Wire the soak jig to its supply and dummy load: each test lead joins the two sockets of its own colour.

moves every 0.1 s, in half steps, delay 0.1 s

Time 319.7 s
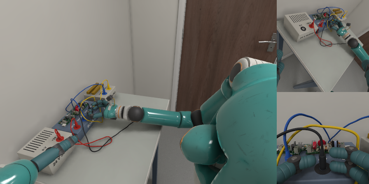C531 R436626422404505528528499596019t500481630i512518631m488518630e566634409 L448575305489559580580457543126t500575645i512426647m488426647e488587211

R583490517518496454500t500501500e552422630
R578494516522492440500e531394633
R569500511522486435500e511382617
R567494512522480435500e503370602
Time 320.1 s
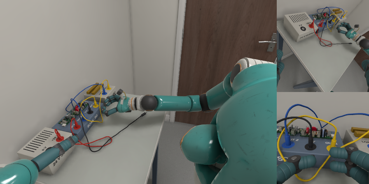C531 R453624424408529527522481596018t500482629i512517631m488517631e577620431 L449575305489559580580457543126t500575645i512426647m488426647e488588211

R573500515518476436500e505370584
R580496517515472436500
R581496516513468437500
R580494514512466438500
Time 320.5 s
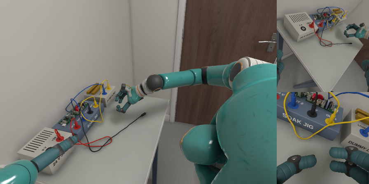C531 R469625427427565519492464593018t500482629i512517631m488517630e579593449 L448575305489559580580457543126t500575645i512426647m488426647e488588211

R577498514508464440500
R571498517503464441500
R566500516500464441500
R560504516498464440500
